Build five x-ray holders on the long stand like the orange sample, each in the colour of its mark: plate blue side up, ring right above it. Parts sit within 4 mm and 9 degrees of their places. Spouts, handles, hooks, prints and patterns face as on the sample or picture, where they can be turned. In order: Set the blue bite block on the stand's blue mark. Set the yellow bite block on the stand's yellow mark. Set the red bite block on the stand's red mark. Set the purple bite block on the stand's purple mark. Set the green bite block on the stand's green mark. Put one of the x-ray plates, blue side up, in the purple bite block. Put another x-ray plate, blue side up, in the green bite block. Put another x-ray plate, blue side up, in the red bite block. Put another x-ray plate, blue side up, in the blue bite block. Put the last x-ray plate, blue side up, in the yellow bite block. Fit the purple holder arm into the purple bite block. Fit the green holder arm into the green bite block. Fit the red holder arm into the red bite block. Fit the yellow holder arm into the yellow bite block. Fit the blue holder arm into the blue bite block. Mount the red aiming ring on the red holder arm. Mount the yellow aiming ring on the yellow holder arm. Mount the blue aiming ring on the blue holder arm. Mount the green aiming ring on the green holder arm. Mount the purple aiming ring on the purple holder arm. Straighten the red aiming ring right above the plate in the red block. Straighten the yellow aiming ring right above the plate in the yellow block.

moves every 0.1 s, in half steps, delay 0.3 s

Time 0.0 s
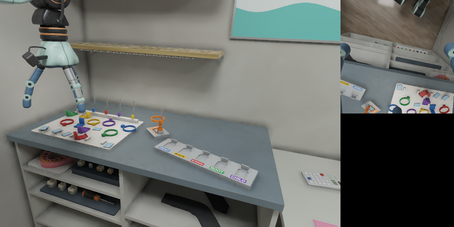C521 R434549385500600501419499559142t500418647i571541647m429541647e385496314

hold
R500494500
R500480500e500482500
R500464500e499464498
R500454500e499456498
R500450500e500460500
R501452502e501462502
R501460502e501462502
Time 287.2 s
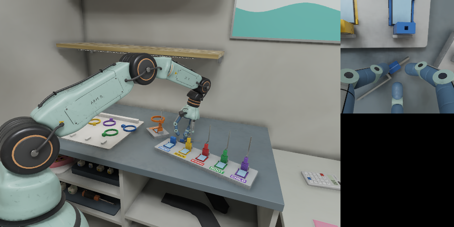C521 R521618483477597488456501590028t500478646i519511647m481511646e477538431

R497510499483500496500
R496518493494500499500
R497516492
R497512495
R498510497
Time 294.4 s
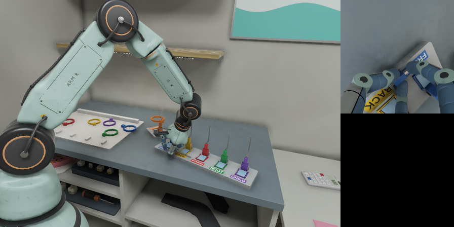C521 R507619446475590534519470594015t500496645i522512647m489516647e467501402

Rt500498501i499500500m503494498
Rt500499500i500501500m500500501
Rt500498500i502501500m498501500
Rt500497499i504502500m496502500
Ri502501500
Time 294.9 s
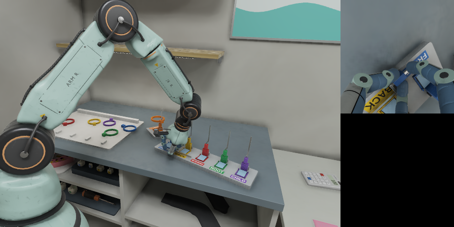C521 R507619446475590534519470593016t500494645i522512647m490516646e467501402

Ri499499500m496501500
Ri495497500m496501501
Ri495497500m496501501
Rm496501501
R501498502i497498500m496501501
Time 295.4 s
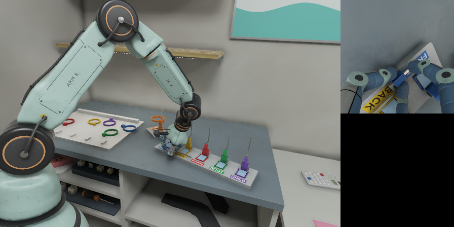C521 R507619446475590534519470594022t500491645i523513647m488518646e467501402

R501494502m496501501
R500490500m498500501
R500484500t500493501m501495500
R500478500t500491501i499500499m501493500
R500482500t500492501m501493499
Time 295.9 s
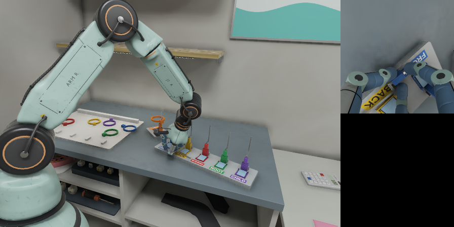C521 R507618446475590534519470594020t500491645i518509648m483519647e466500402

Rt500496501i499500499m500495500
R500498500
Rm500498500
hold
R500498500504500507500
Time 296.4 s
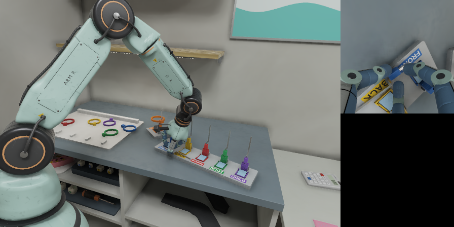C521 R507615446475590534519470594022t500481646i517509646m484511647e465499401

R503496498511502514500
R506498498518504520500
R506500498521504525500
R504502499522504526500
R502504499522506526500
R502506499521506525500
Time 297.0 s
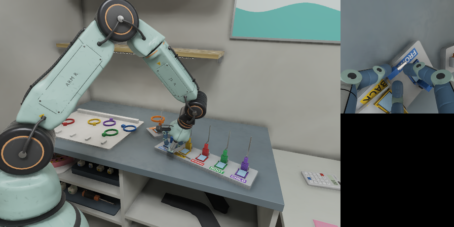C521 R508614446465583543524463590021t500481646i517509646m484510647e472503400

R502508499520504523500
R502508499515502516500
R502506499507500507500
hold
hold
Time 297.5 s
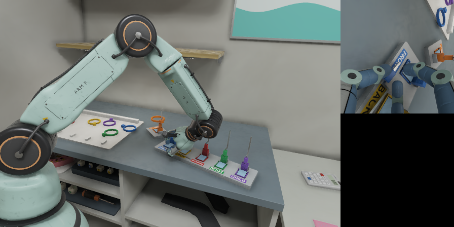C521 R508614447451565558536455581021t500481646i517509646m484510647e481510398

R496502505
R494508509
R495512508
R497514507
R498512504
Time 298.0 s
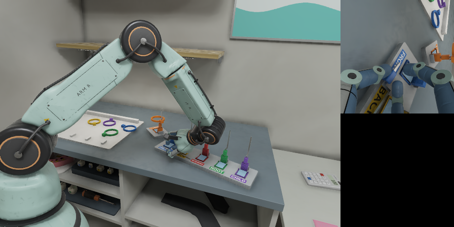C521 R508615447449562560538453580021t500481646i517509646m484510647e483512398

R498508501
hold
hold
Rm499499500
hold
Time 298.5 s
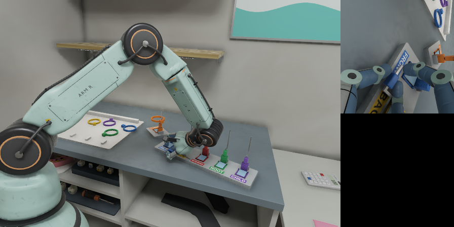C521 R507618448449562560538453580021t500481646i517509646m484510646e484514399

Rt500507501i505503500
Rm504496500
Rt500508500m504495500
Rt500506499m504495500
Rt500509498m504495500
Rt500512497m504494499
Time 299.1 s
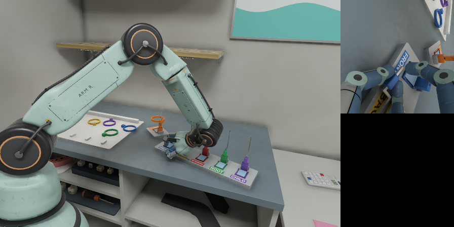C521 R507618448449562560538453580019t500487648i521512646m486508647e484514399

Rt500513496m504493498
Rt500514493m504492496
Rt500515491m501492497
Rt500512492m499491497
R502500503
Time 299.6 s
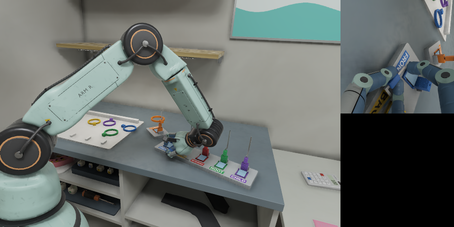C521 R507618448449562560538453580017t500491649i522512646m486510649e484514399

Rt500496500m504494497
Rt500493502m507491495
R500498500t500491503m509489494
R499478498t500495502m508489495
R497458495499500498500t500501501
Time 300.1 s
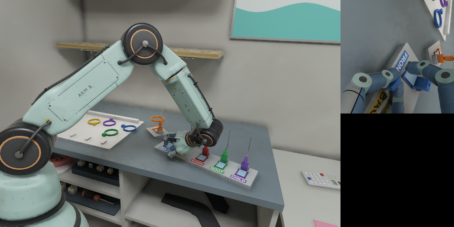C521 R507618448449562560538453580019t500490647i522512646m485509647e484514399

R494452494494498487500t500510498m506495498
R492456495491496475500
R492464498488494470500
R491476501486494468500t500508496m499503500
R493482507486494468500t500510494m498503500
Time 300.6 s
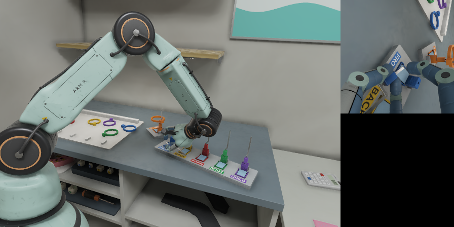C521 R506609447455569557532453582018t500486650i522512646m487506646e475504397

R492488510486494471500t500511493m498503499
R492492513486494471500t500511492m501498498
R492494513486492471500t500507495m505494497
R492492513485492469500t500503499m506490497
R493492514485492469500
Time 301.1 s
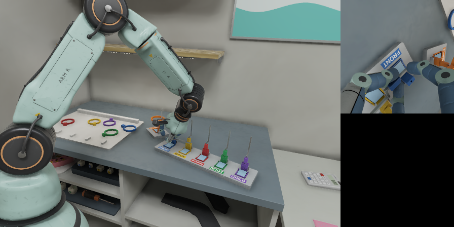C521 R504605449475586545514457589017t500496644i522512646m482513647e459494397

R491494515484492472500
R491494515484494472500
R493494514484494472500
R492494513483492473500
R491494515481492471500
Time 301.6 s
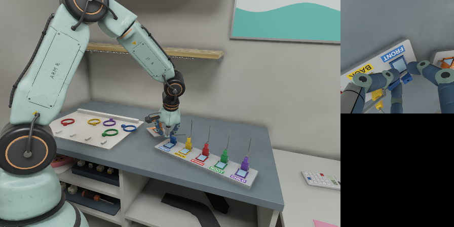C521 R503603452498595531497469595018t500495645i522512646m481509648e447489398

R492494517481492471500
R495496515483492473500
R498500516481492474500
R501502516479492475500
R503504515481492474500
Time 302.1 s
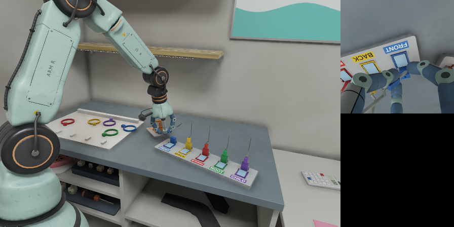C521 R501602456521596515484488598018t500495645i522512646m481509648e440487399

R505504516480492473500
R507504515478492474500
R508504516478492474500
R509506518478494474500
R512510523476494475500
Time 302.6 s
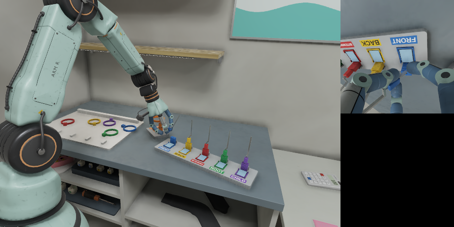C521 R503603460544590499477512596017t500495645i522512646m481509648e439490405

R517512527479494478500
R520514530487496484500
R517514527495498492500
R510510515
hold
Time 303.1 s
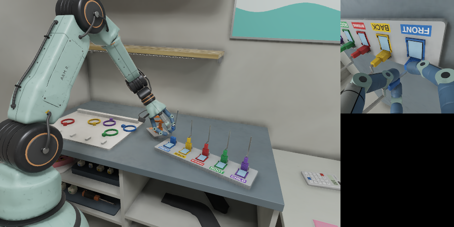C521 R506605465560579487476534591017t500495645i522512646m481509648e440495415

R500500500
hold
R500500500497498499500
R500502500488494493500
R498506501481488489500
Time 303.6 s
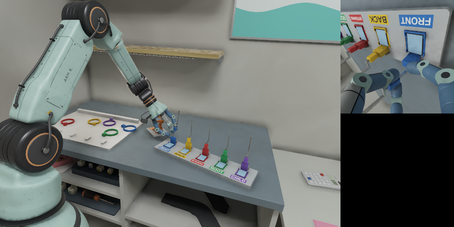C521 R508606468562577486477535591017t500495645i522512646m481509648e442499420

R497508499478486488500
R497510499480488487500
R498506501487494492500
hold
hold
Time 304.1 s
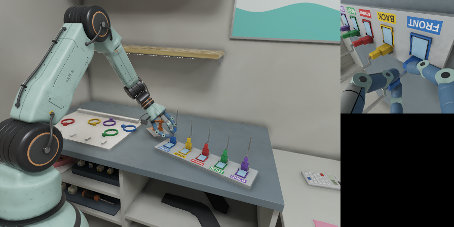C521 R508607468570569481472550582017t500495645i522512646m481509648e441501423

R499500498501500502500
R498502497
R499502498501500502500
R500502500
R500504500
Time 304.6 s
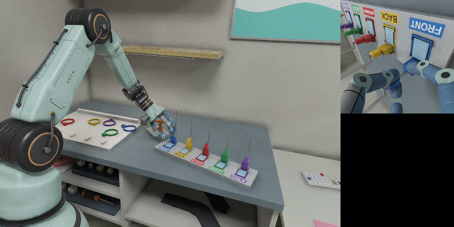C521 R508608468571567480472553580017t500495645i522512646m481509648e441503425

hold
R500502500
hold
hold
R500502500
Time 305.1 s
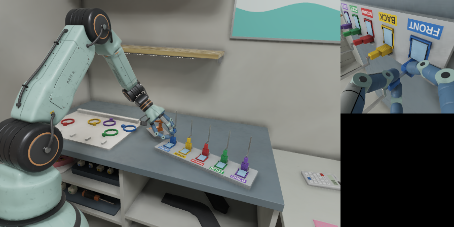C521 R508609467571568480472553580017t500495645i522512646m481509648e441503425

R500504500
R500506500
R500506500
R501506502
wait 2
R502502499
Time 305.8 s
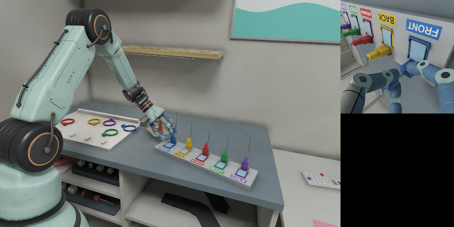C521 R508609467571568480472553580018t500495645i522512646m480508648e441503425

Rt500496503m506502499
Rt500493504m511503497
Rt500492504m514503495
Rt500493503m516501494
Rt500498501m512497494
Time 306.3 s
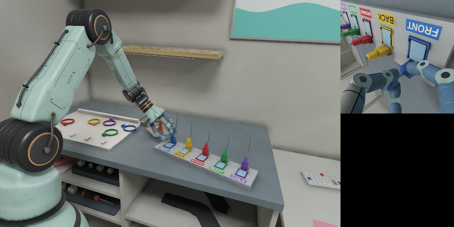C521 R508610468571568480472553580019t500493646i522512646m481509648e441504426

Rt500504499m502495499
Rt500506497m492497503
Rm490499504
Rm492501503
Rm495501502
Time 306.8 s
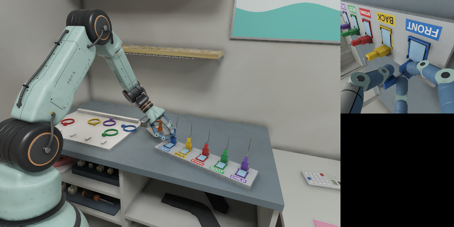C521 R508610467571568480472553580015t500488649i522512646m495509642e441504426

Rm495500502
Rm493500502
Rm493500502
Rm498500500
Rm503500499
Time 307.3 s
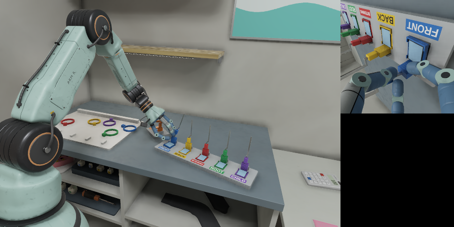C521 R508610468571568480472553580017t500492647i522512646m485509647e441504426

hold
hold
Rt500493500m495504499
hold
Rm494504500
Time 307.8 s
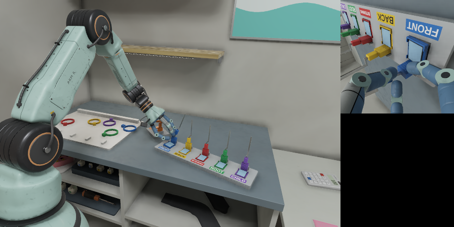C521 R508610468571568480472553580018t500492647i522512646m484509647e441504426

Rm493504501
hold
Rm496502500
hold
hold
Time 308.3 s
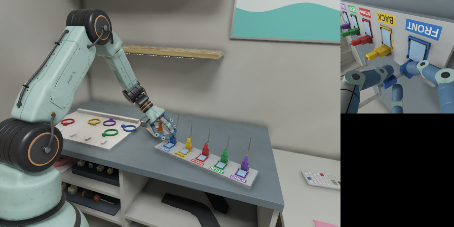C521 R508610468571568480472553580028t500485647i522512646m476514647e441504426

hold
R483490506t500492500i498499500m506496500
R468478509503502501500
R466476499512508504500
R470480486523512509500
R478484481526516511500m501500500
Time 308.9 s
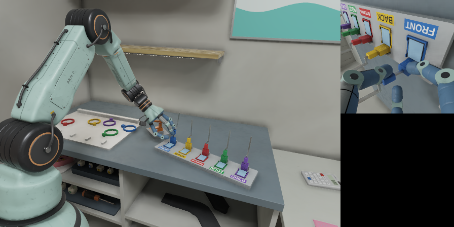C521 R505608469571568481472552581031t500479647i521511647m477513647e439502425

R486488483526518511500
R491492487526518511500
R493492485525518512500
R493492485525520512500
R496492486525520512500
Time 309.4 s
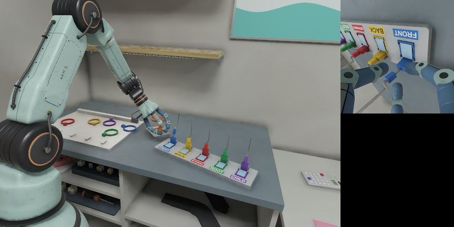C521 R499604465562578488481529594030t500477647i520511646m480512646e437494415

R500490488524520515500
R504490488523520516500
R510492489521520515500
R511492491521522515500
R512492492521522515500
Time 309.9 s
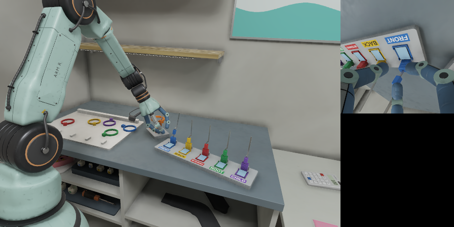C521 R498602462550586496496507600030t500477647i520511646m480512646e436490408

R515492493521522515500
R516492492520522516500
R513492491519522519500
R513492491519522519500
R515492493518524517500
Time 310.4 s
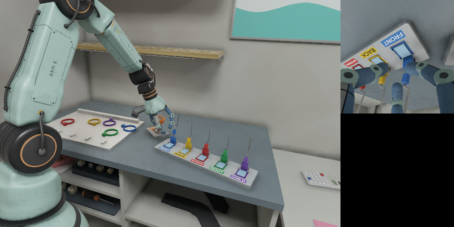C521 R501600460536593506519486597030t500477647i520511646m480512646e437488401

R517494496516524518500
R517496501515522519500
R521500510515522519500
R522506519515522519500
R524508525510514512500
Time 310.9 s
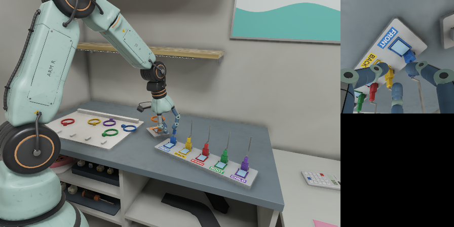C521 R505598459522596516543476587030t500477647i520511646m480512646e440487399

R522508526503506505500
R511506517501502502500
hold
hold
hold
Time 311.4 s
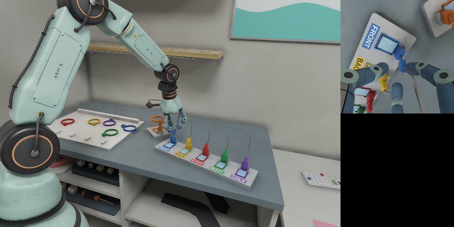C521 R510599465514597521555475580030t500477647i520511646m480512646e447491403

R506506506508490505500
R511512510514482510500
R511514510511486510500
R507512507
hold
